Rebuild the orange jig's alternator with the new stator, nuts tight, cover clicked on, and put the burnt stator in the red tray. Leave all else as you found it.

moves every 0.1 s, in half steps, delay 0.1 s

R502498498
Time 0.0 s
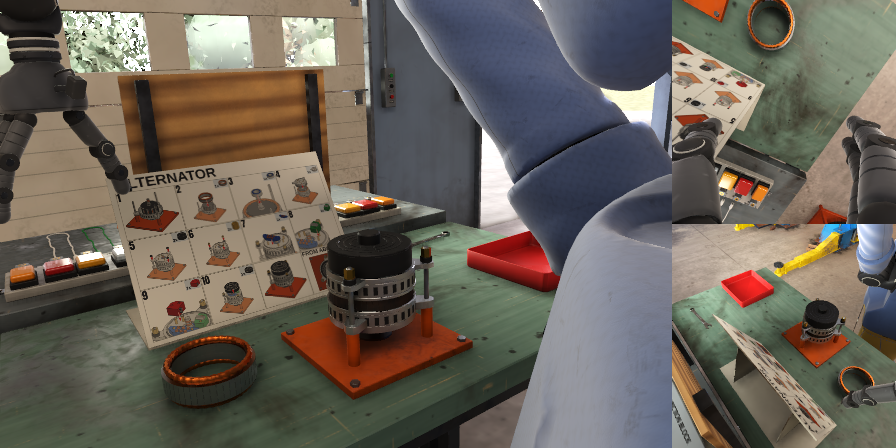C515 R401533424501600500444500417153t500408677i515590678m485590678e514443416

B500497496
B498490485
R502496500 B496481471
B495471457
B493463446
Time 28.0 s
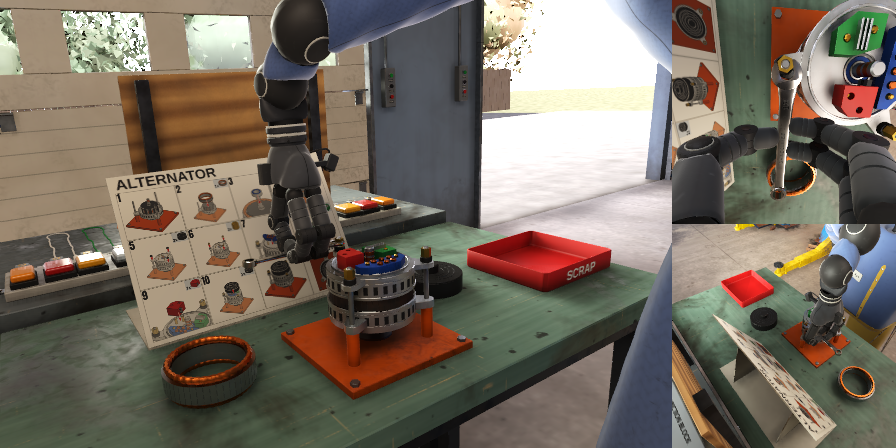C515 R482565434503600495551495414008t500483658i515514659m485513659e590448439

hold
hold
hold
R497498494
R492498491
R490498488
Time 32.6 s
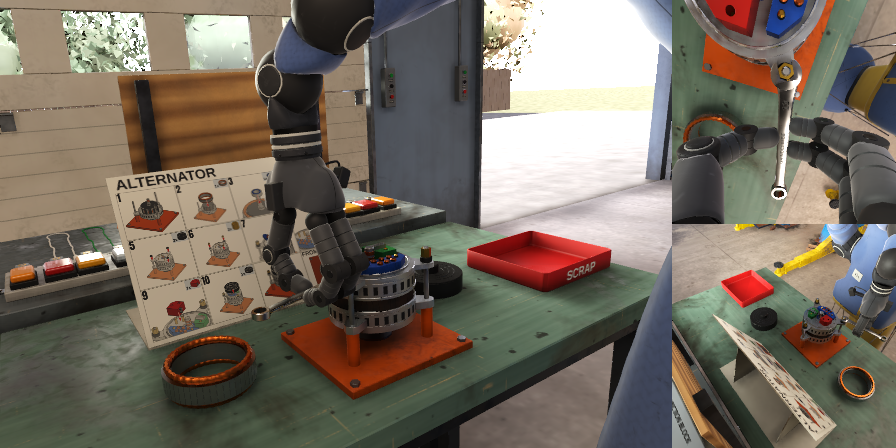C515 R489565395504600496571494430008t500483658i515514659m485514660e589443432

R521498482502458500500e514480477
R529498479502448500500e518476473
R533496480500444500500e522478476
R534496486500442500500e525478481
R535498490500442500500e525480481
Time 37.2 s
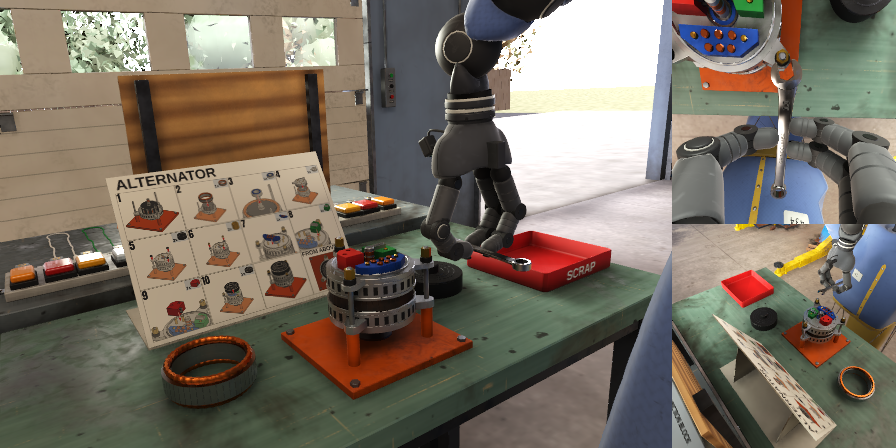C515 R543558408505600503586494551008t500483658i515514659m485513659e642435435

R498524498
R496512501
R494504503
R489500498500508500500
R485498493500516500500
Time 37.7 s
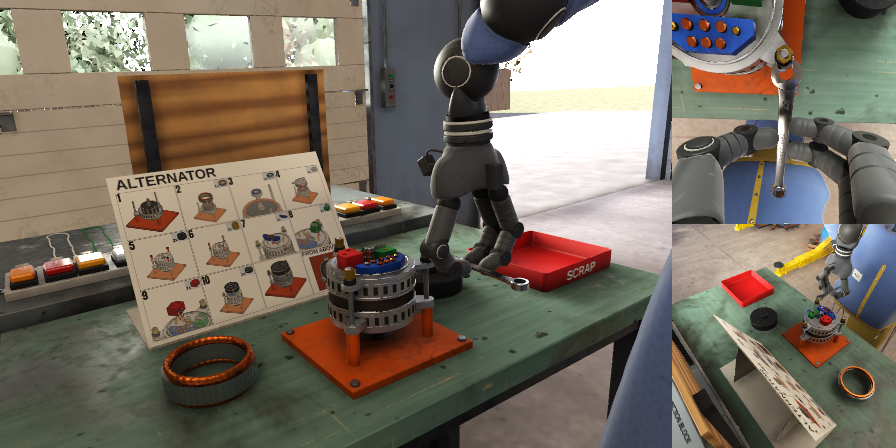C515 R542565409505600503586494551008t500483658i515514659m485513659e638437438

R480498491500522500500e484500499
R479498494500524500500
R479498497500522500500
R482498501500518500500
R490498502500512500500
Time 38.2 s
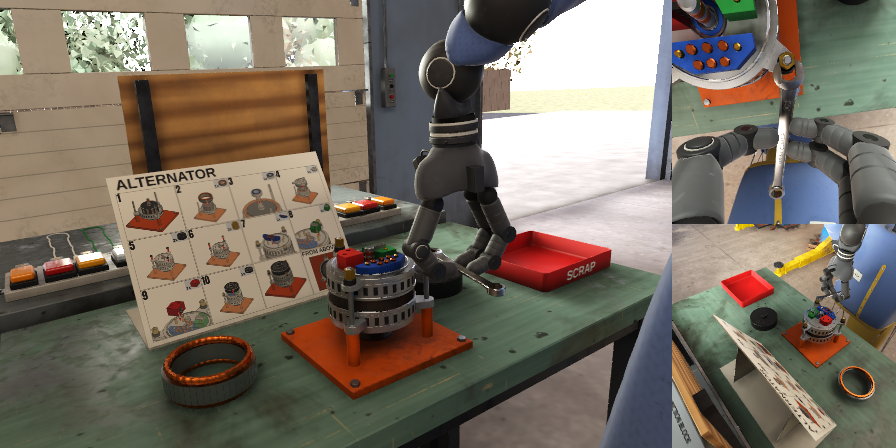C515 R537565408506600502594494534008t500483658i515515659m485513659e634438438

R498496500502508500500
R498496500
R494498501
R494498501
R496498501
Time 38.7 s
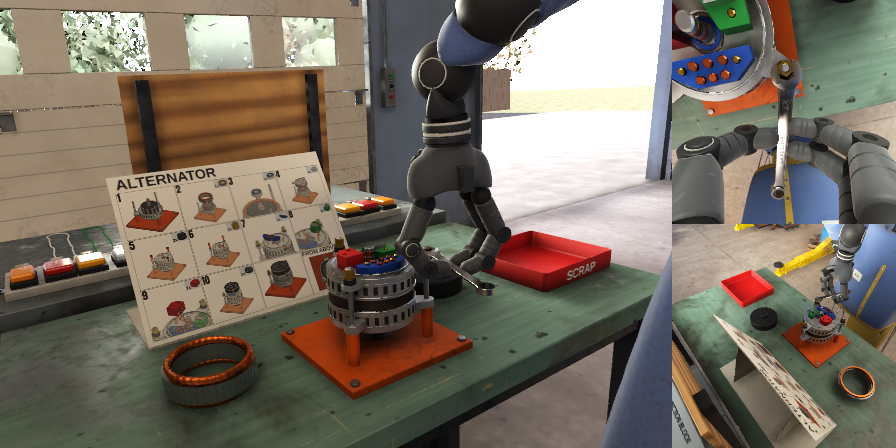C515 R536565409506600502596494528008t500483658i515514659m485513660e632438439

hold
hold
R506498499500486500500
R515498504500472500500
R524498508500458500500e532496497
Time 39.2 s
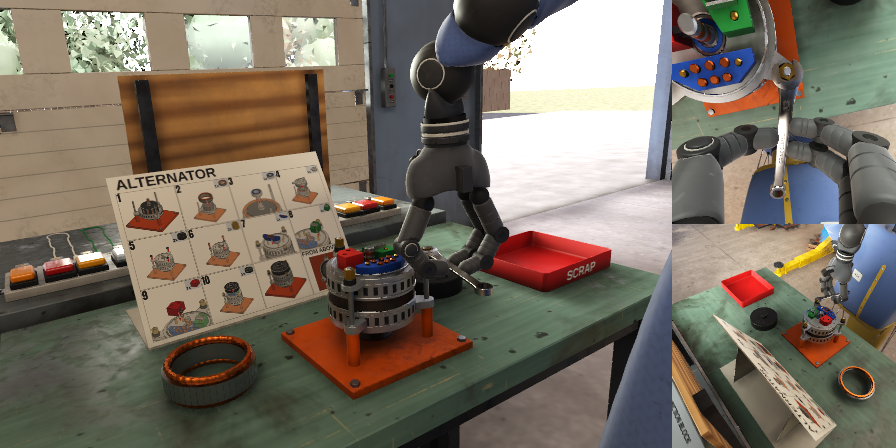C515 R536565410506600502595494532008t500483658i515514659m485513659e632438439

R529498513500448500500e537494494
R530498519500444500500e540498495
R528498522500442500500e538500498
R524498524502442500500e536500498
R519496525502446500500e530502499
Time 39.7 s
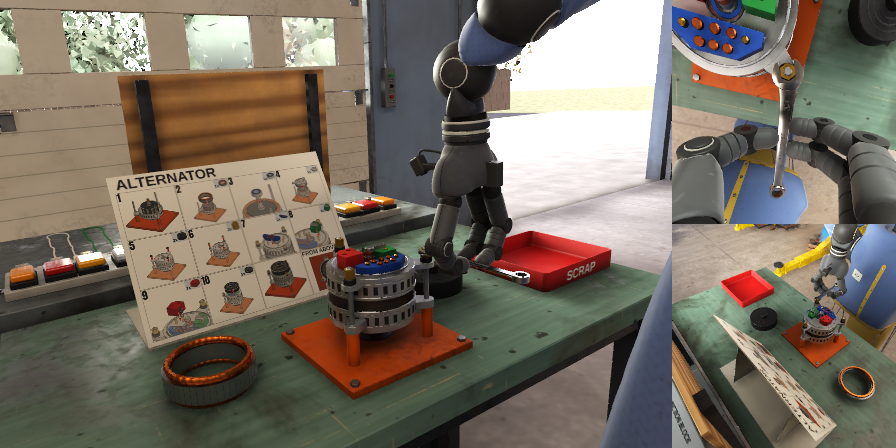C515 R542565414504600503574495567008t500483658i515514659m485513659e642437438

R514498520502454500500e524504500
R509498515502466500500e518502501
R503498508502482500500e508502501
R500496500500494500500e504502501
hold
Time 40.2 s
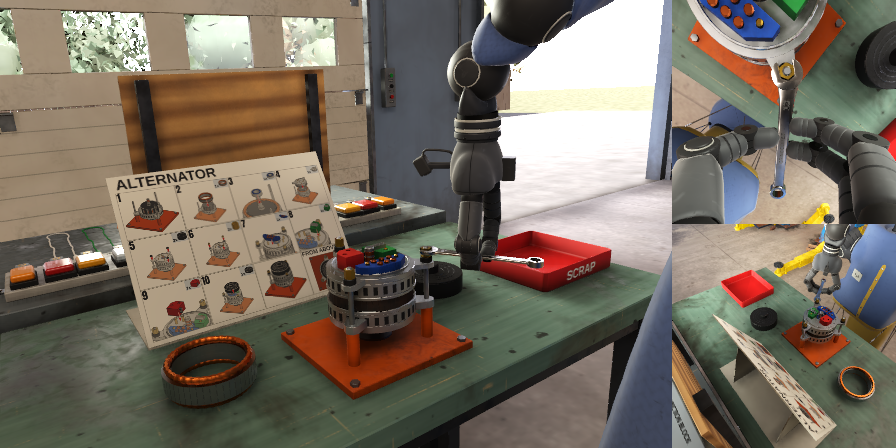C515 R546565420502600505541494591008t500483658i515514659m485513660e647437437

hold
R500498498502502500500
R497498494502506500500
R496498490500510500500i500491496
R501498492500508498500
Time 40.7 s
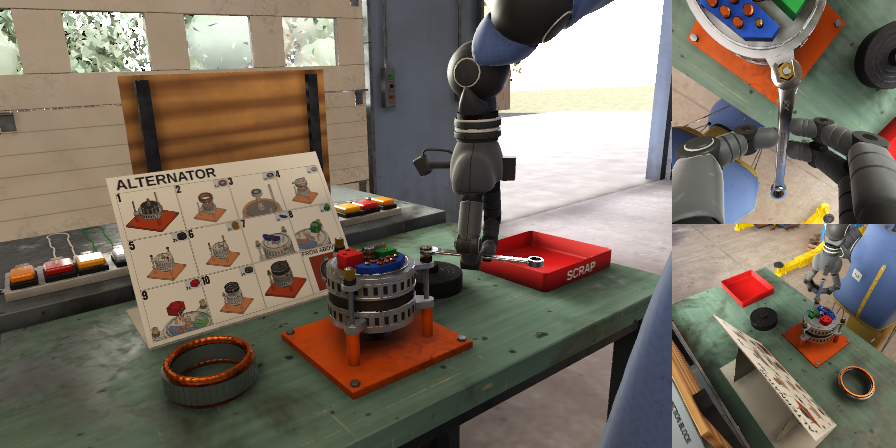C515 R546565420502600506542494591008t500483658i515514659m485513660e647437437

R507498493500504500500
R509498494
R509496494500500500500
R505496495
hold
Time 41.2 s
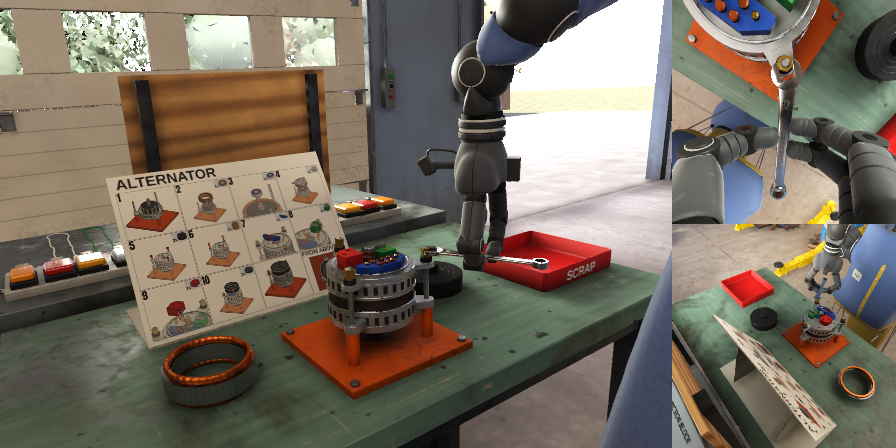C515 R548565419502600505546494589008t500483658i515514659m485513660e648437437

R500498498
hold
hold
hold
R503498495
R509498494
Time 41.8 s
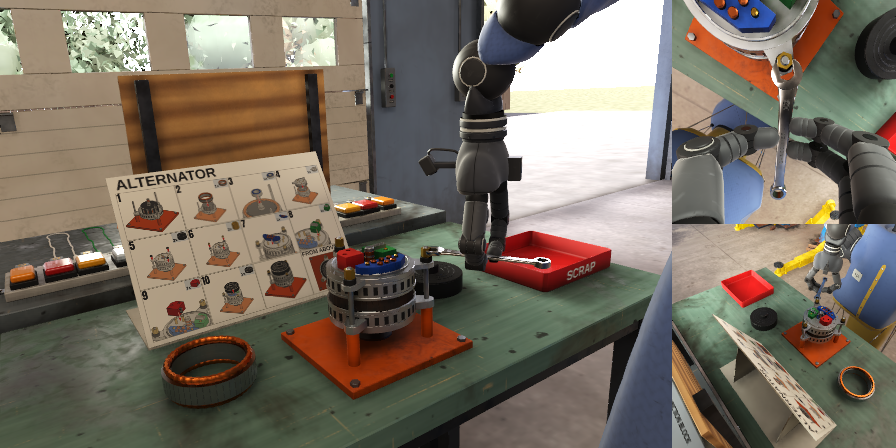C515 R548565418503600505545494589008t500483658i515514659m485513660e649437437

R511498494
R511496494
R510494496
R508488497
R504474497500504500500
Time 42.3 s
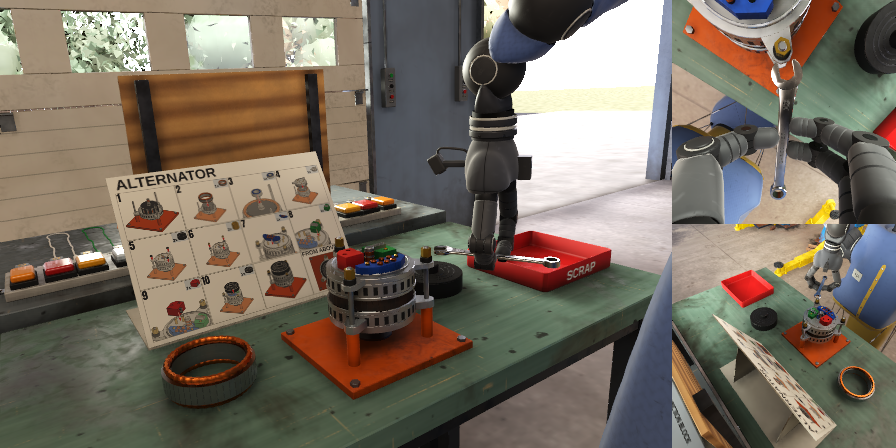C515 R552565418502600505545494589008t500483658i515514659m485513660e652437437

R500466498500512500500e515508506
R501484504500534498500e501522532
R502510510500556498500
R502532514497574496500
R504542511495582497500e487532543
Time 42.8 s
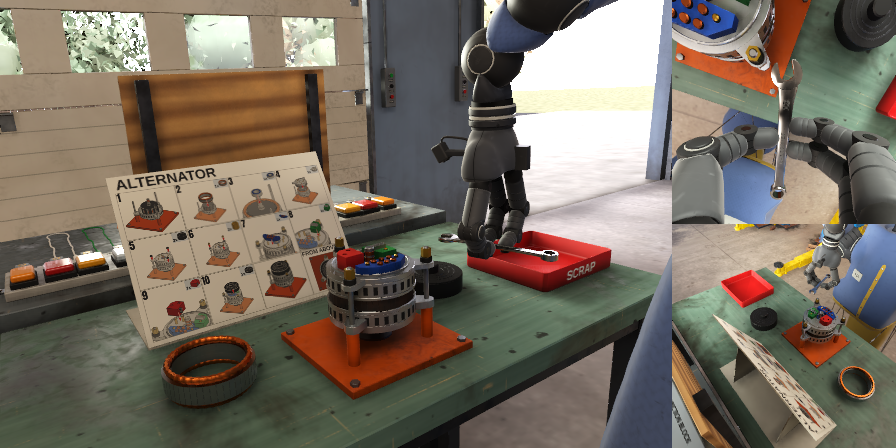C515 R552563420504600504570494571008t500483658i515514659m485513660e653440441

R508544513495584497500e498536545
R512544512493584497500e508542549
R512544512494584499500e517548554
R511544514494584499500e525552553
R507540515494584501500e531554550
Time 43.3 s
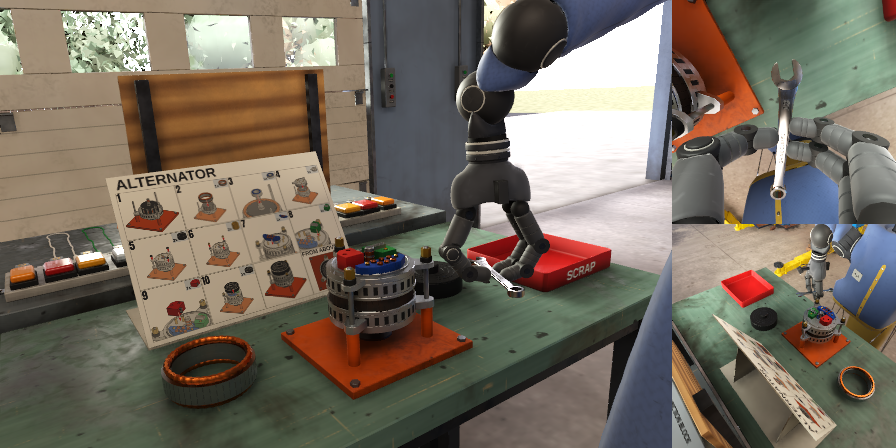C515 R555574423506600494600494508008t500483658i515514659m485513660e652451454

R502540514494586501500e537554549
R496540515494586503500e536556545
R494542513495582505500e535554541
R494544511495566505500e526548534
R495548507496548503500
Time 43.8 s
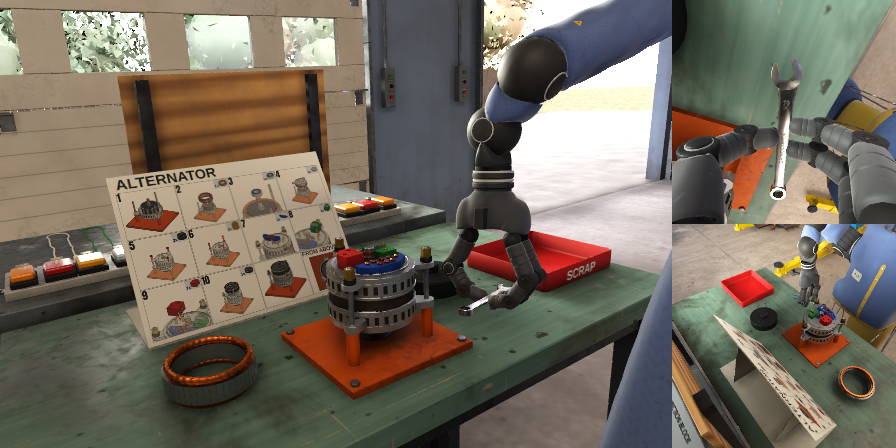C515 R555586427497599487576494436008t500483658i515514659m485513660e660464465

R496546503498526502500
R498536500
R502528498
R501522496502500500500
R499512496
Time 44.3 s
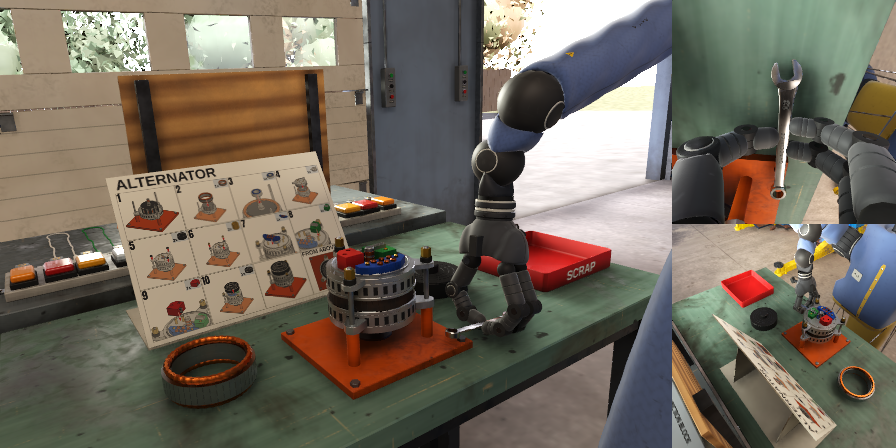C515 R554598428492599486560494420008t500483658i515514659m485513660e659472472

hold
hold
hold
R500498498507500503500t500506497i500495498m500496498
R500496498511500506500t500499500i500499500m500499500e506488489
R499496496512500500500t500498500i500501500m500501500
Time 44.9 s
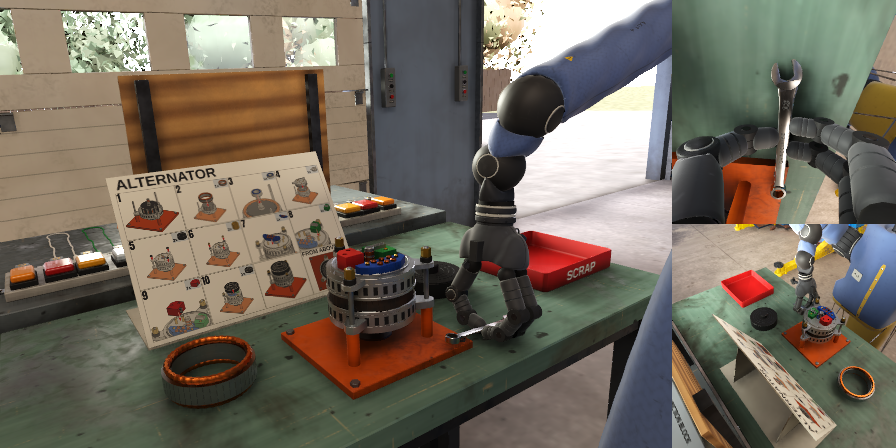C515 R554599428492599489560496420008t500483658i515514659m485513660e658473472

R499494494511500492500t500497500i500503500m500502500
R497486494508500488500t500497499i500504499m500504499
R497476496508500488500t500493501i500508500m500510500
R497468496507500491500t500488500i500513500m500515500
R497460496505500493500
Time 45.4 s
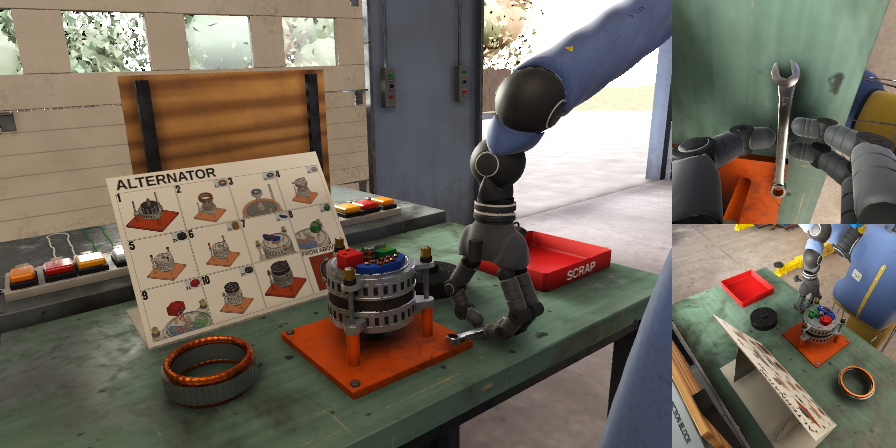C515 R554596428497600498560500420018t500478659i515519659m485518659e650465467

R500460498
R500464498i500504500e515482481
R500478498
hold
R498498498
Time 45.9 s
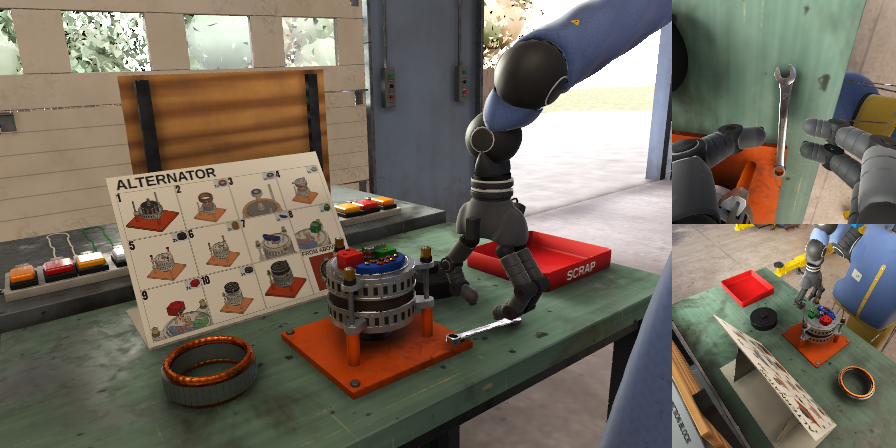C515 R554588428500600500560500420041t500468659i515530660m485530660e651459462

hold
Ri500500501m500500501
Rt500494507i500507507m500507507
Rt500476517i500525517m500525517
Rt500456519i500546518m500546518
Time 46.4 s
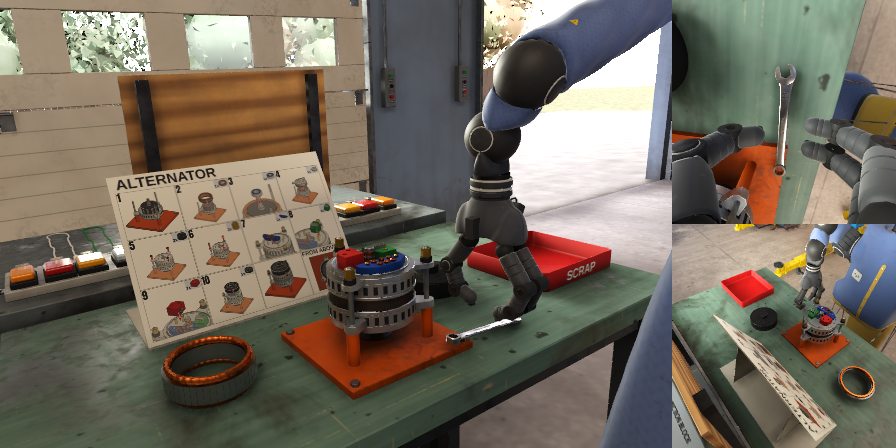C515 R554588428500600500560500420044t500466660i515532662m485532662e650459462

Rt500455511i500550510m500550510
Rt500464501
Ri500516498m500516498
Rt500491498
Ri500501500
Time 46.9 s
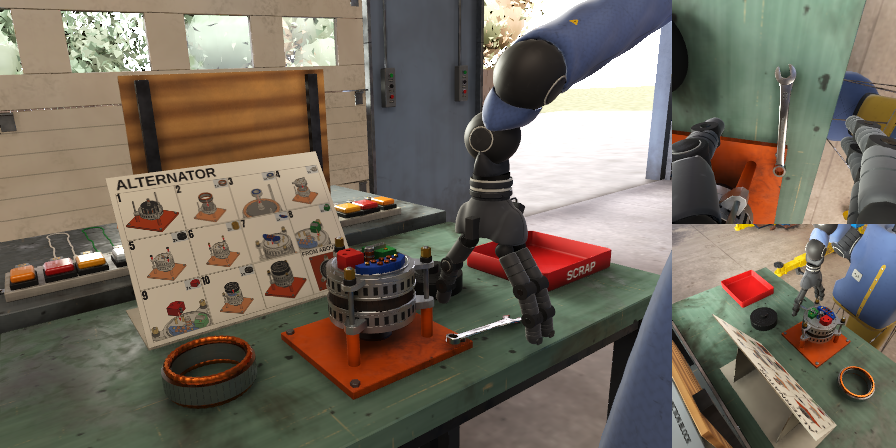C515 R554588428500600500560500420153t500411677i515589678m485589678e650459462

R500494498t500505500i500495500m500496500
R499472496502496500500t500513500i500487500m500488500
R497446496502490500500t500512500i500488500m500488500
R493416493500486500500t500510500i500489500m500489500e530468462
R484398491500484500500t500507500i500488500m500489500e528460453
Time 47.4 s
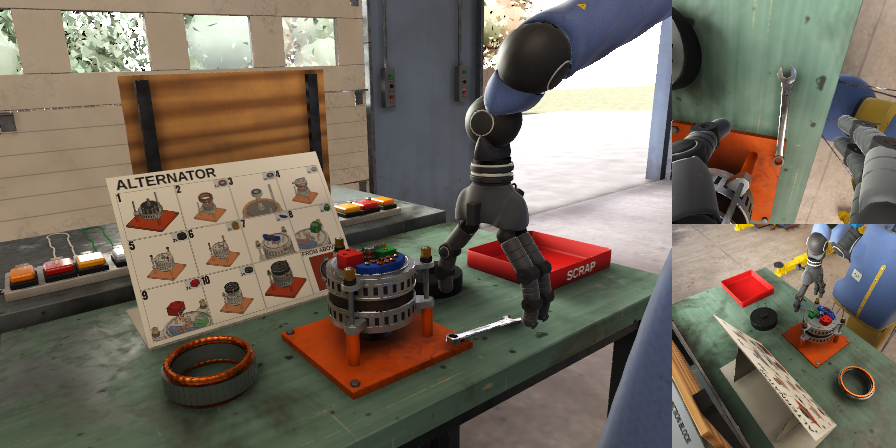C515 R554582428500600500563500422138t500419677i515579678m485579678e653456459

R469390485500482500500t500506500i500488500m500489500e510454450
R454392479500480498500t500505500i500489500m500489500e488454451
R435408475500482498500t500506500i500488500m500489500e458458456
R415430468500482500500t500507500i500488500m500489500e433464465
R402460462500480500500t500508500i500488500m500489500e410472475
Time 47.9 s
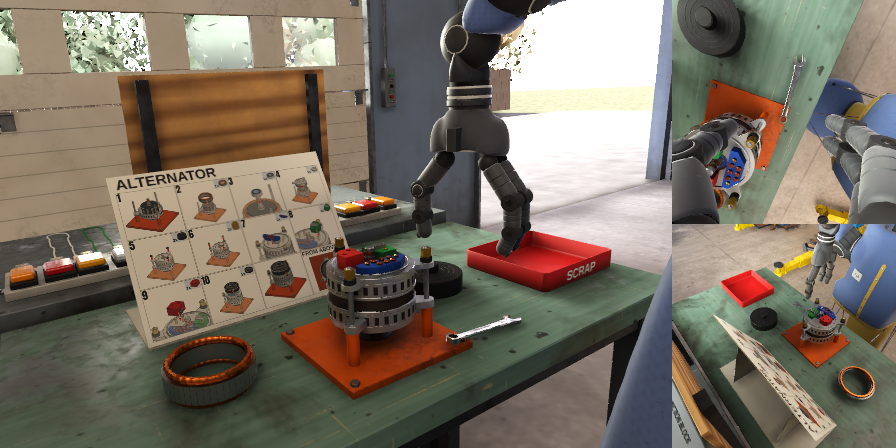C515 R544555424500600500574500433112t500429677i515563678m485564678e652444446

R396482459500476500500t500509500i500488500m500489500e397480479
R391498458500474500500t500509500i500488500m500488500e391490482
R389502458500476500500t500509500i500488500m500488500e391494482
R398498463500480502500t500509500i500488500m500488500e403496480
R413494466500482502500t500509500i500488500m500488500e423496479
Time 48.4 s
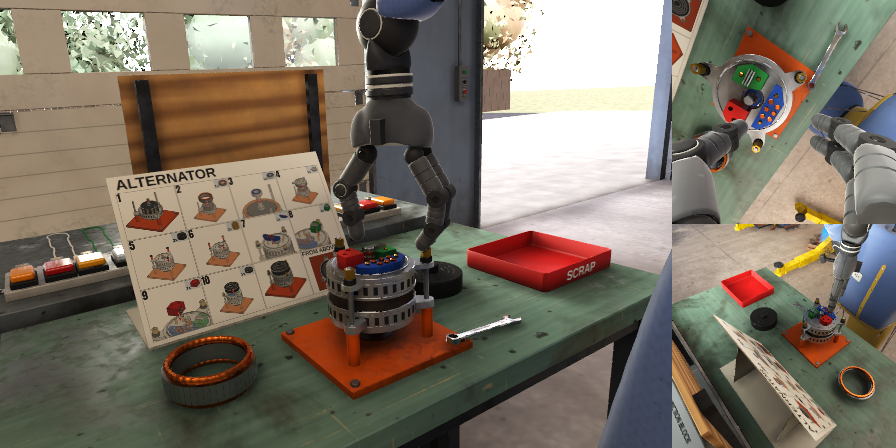C515 R514550414501600500588499452078t500443677i515543678m485545678e624438438

R434494473500488502500t500510500i500488500m500488500
R452502480500492502500t500511500i500488500m500487500
R470520489t500512500i500488500m500487500
R485536494500498502500t500512500i500488500m500487500
R495542497t500513500i500494500m500494500
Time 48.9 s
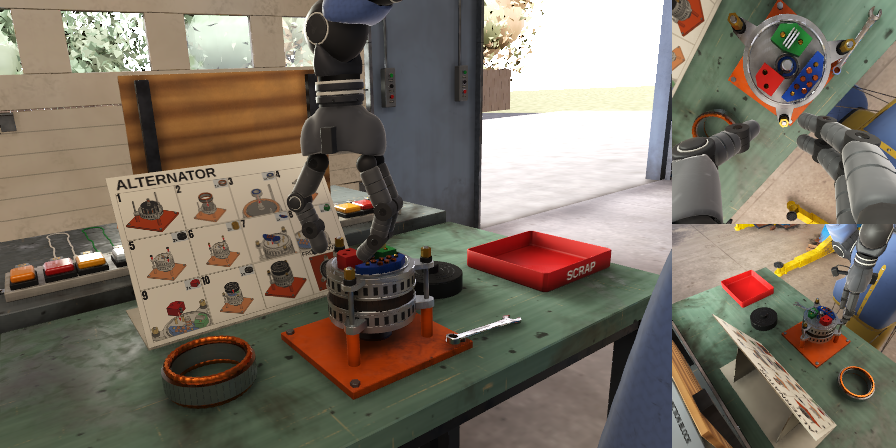C515 R501551409501600500592499460048t500457677i515527678m485528678e608438434

R499538496t500513500i500495500m500494500
R499522496t500513500
Rt500503499i500497499m500496499
Rt500508497i500493498m500492498
Rt500503499i500499499m500499499
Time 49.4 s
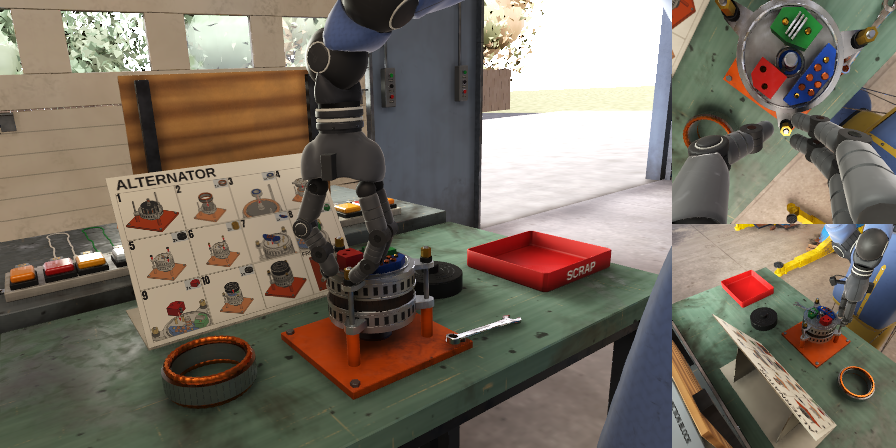C515 R500559409500600500592500460021t500475677i515518678m485518678e605441438

R495498497t500509498i500495499m500495499
R479498483t500513496i500493497m500493497
R466498479t500498501i500502501m500502501e469500487
R486498515t500496503i500503501m500506502e498500498
R515500552t500494503i500496499m500507502e532504519
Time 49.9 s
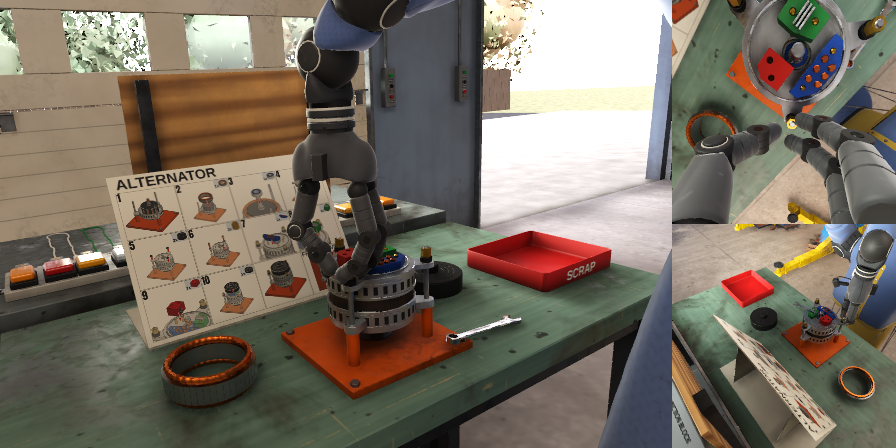C515 R497559407501600500592500460014t500483674i515526680m485513677e602441436

R543500539i500492498e553502525
R556500507
R523500457i500498500m500495499
R482498428
R448498446m500499500
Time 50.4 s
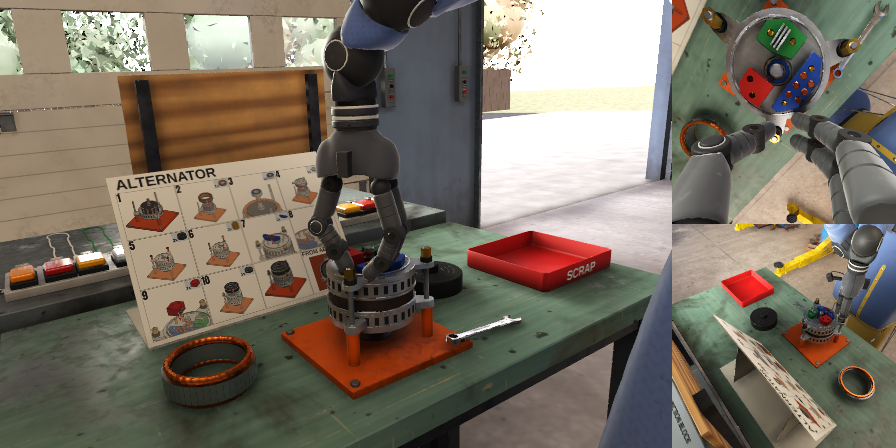C515 R504559408499600500591501459022t500474678i515518678m485519678e609441439

R446500491t500507498e455502485
R482498548e501504506
R523498575t500501500e541506525
R547500551i500489497e555504527
R553500503i500496498e547496514
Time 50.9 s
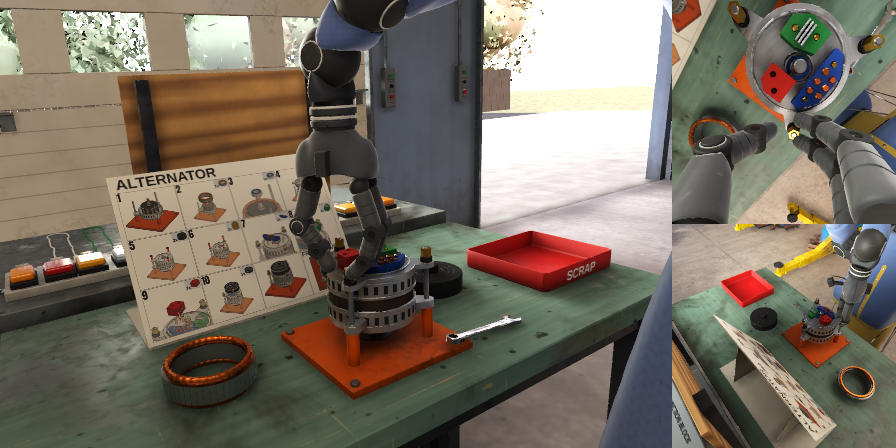C515 R498559411500600500592499460020t500480676i515522679m485523679e605441437

R521500456e507494495
R482498428e466494479
R450498448i500501501e445498477
R448498493t500507498e455502485
R482498548t500502500e497506509
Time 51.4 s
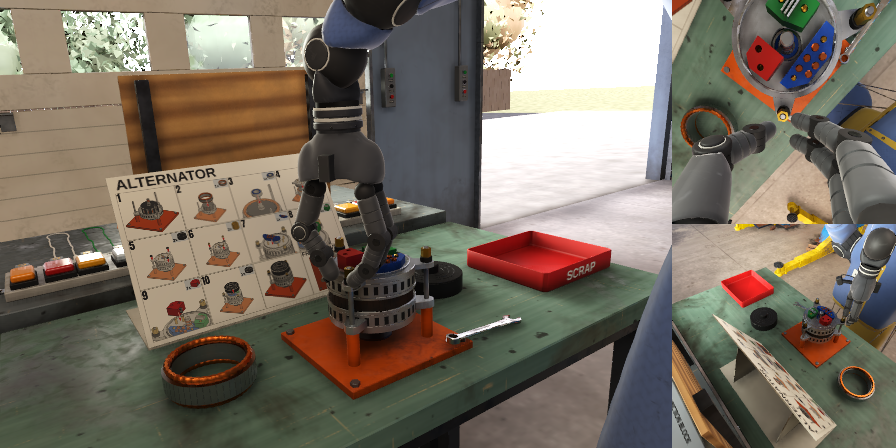C515 R498559404500600501592500460017t500479677i515519678m485519678e603440435

R521500574i500496499e537506526
R547500549i500490497e555504527
R553500501e549498514
R523498457i500501500e509494494
R482496430e466492477
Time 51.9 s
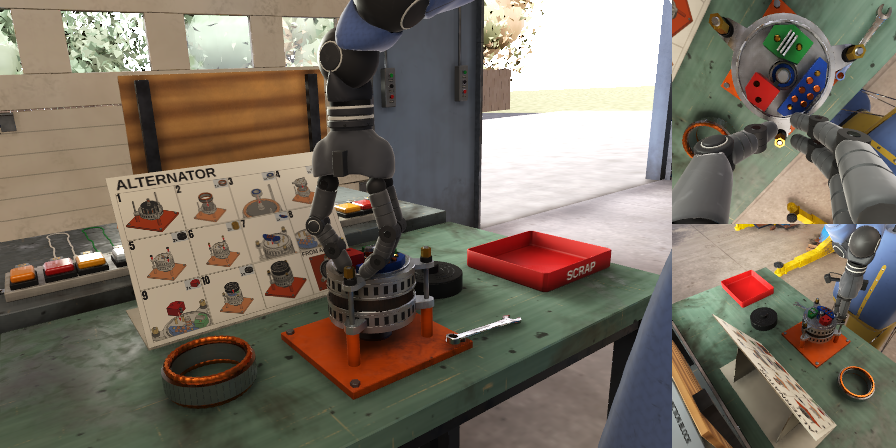C515 R505559411500600500591500460015t500481677i515517678m485519678e610441439

R450498448t500501499
R448498491t500507497
R479498546t500502499
R521498574
R547500547i500489497
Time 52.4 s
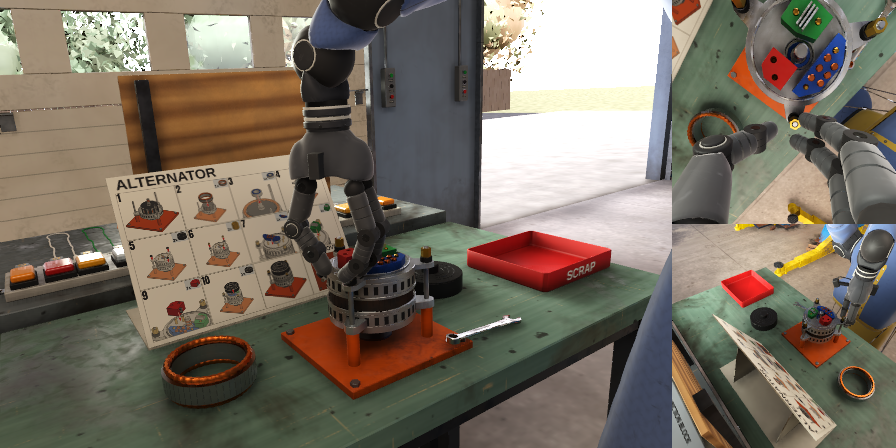C515 R497559408501600500592499460020t500481676i515528680m485518678e602441435

R553500501i500496499e548494510
R525498457m500494498e510490490
R484496430i500503501m500498499e467490475
R450498448
R445498489t500507498
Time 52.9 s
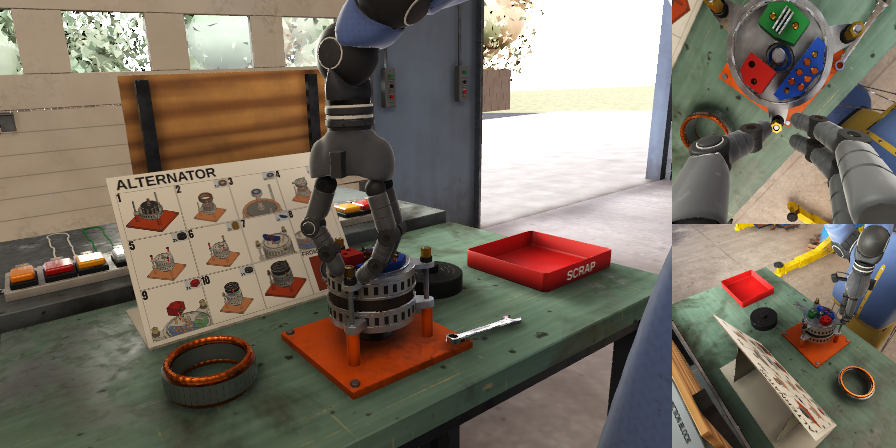C515 R501559405500600500592500460019t500477678i515518678m485518678e607440437

R481498546m500501500
R521498574
R547498547t500499500i500489497
R553500501i500496499e549496512
R523500456m500494499e509492492
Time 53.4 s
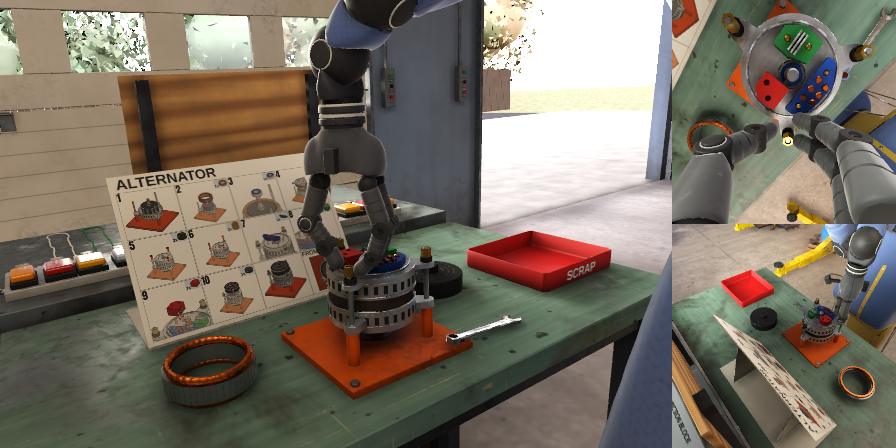C515 R502558412500600499592500460018t500480676i515519678m485521678e607441438

R482498428m500498500e466492477
R448498448t500503499e445498477
R446498493t500508498e455504487
R482498548t500503500e497506509
R521498574i500496499e539506524
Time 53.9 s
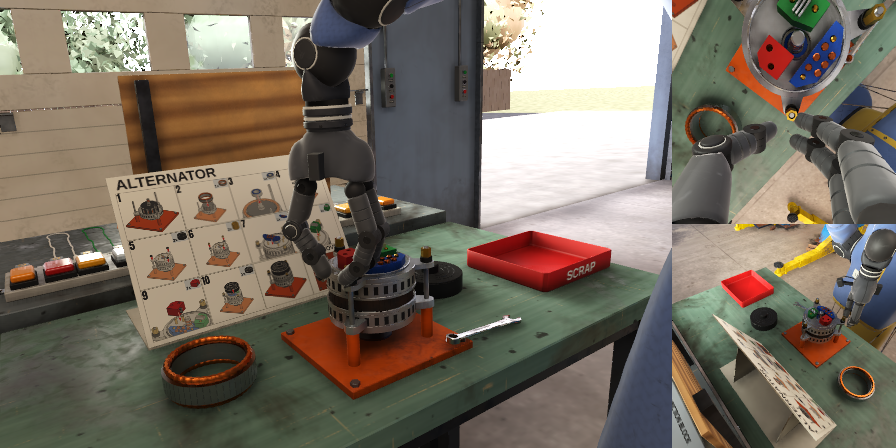C515 R496558405501600500592499460020t500480676i515527680m485518678e601440434

R547498547t500499500i500489497e555502525
R553500501i500496499e549498514
R525498457i500501500m500494498e509494494
R486496431m500498499e468492479
R469498463e465496486
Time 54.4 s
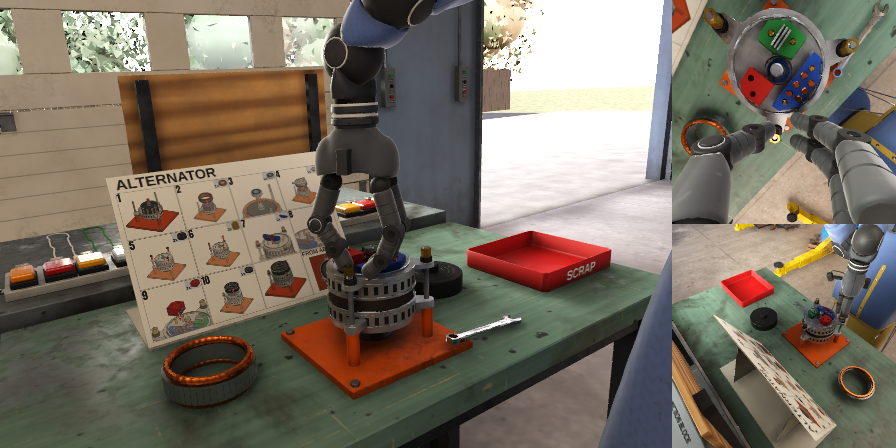C515 R504558408499600500591501459022t500474678i515517678m485519678e610440438

R479500510t500508498i500501500e486502500
R493498530
Rt500501500
hold
hold
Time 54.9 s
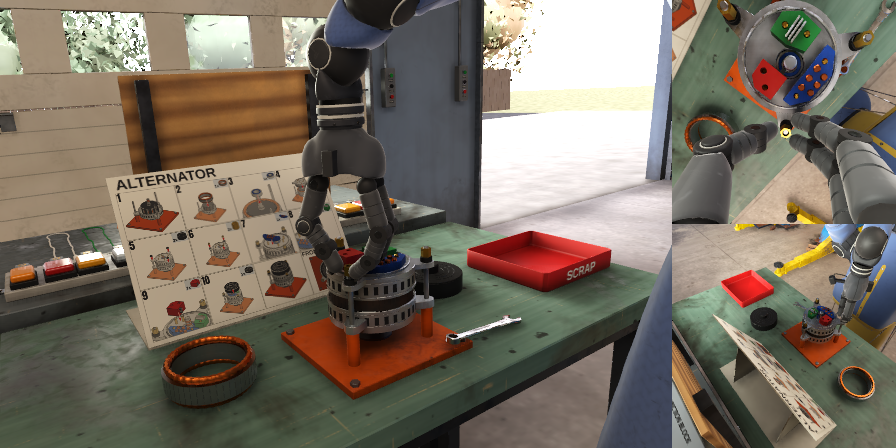C515 R500558409500600500592500460015t500481676i515518678m485518678e606440436

hold
hold
R479498483
R464498478
R484498515
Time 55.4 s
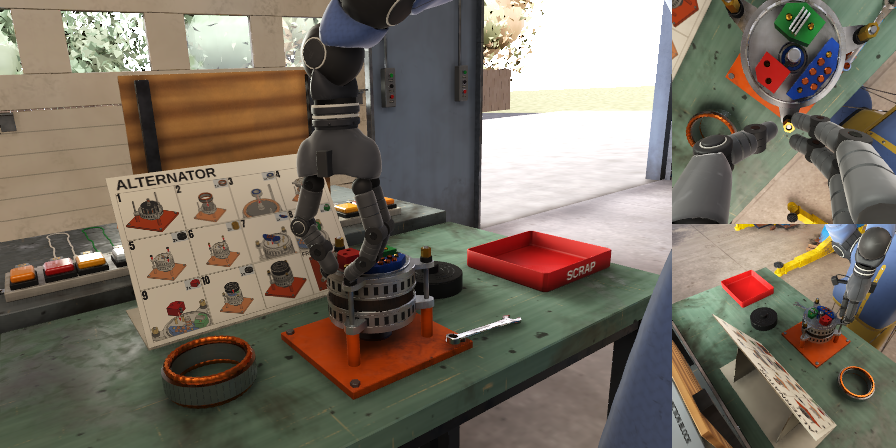C515 R499558408500600500592500460016t500480676i515519678m485518678e604440435

R519498554i500492498
R546498541i500489497e557502523
R553500503i500496499e551496512
R520498450i500499500m500495499e507494495
R479498422i500501501m500499500e464494482
